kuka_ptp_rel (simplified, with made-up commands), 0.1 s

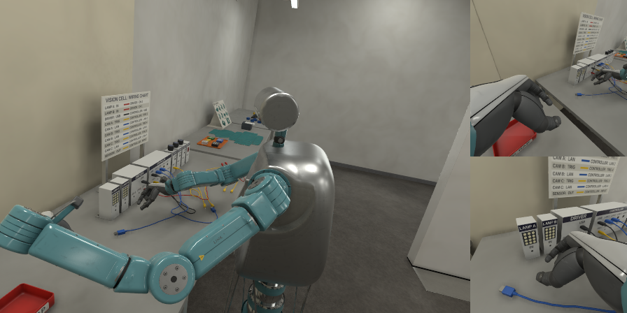R joints 54 19 -67 103 1 -83 124, 575 -29 93, 45 49 -75, 74 -67 0, 15, tips 15 26 125, 15 68 125, 6 44 74. L joints 53 49 -1 66 91 -99 -6, 516 402 232, -23 -63 -74, -94 34 0, 16, tips 15 -25 124, 16 -68 125, 7 -43 74. Torso joints 298. Base. Camera 50 913 694, 16 -94 -31, -97 -22 14

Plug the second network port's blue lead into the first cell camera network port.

R: PTP_REL {A1 -0.18, A2 -1.54, A3 -0.91, A4 -2.48, A5 -0.47, A6 2.43, A7 -0.11}
L: PTP_REL {A1 -0.11, A2 0.00, A3 0.03, A4 0.13, A5 0.01, A6 0.04, A7 0.05}
L: GRIP(16.4)
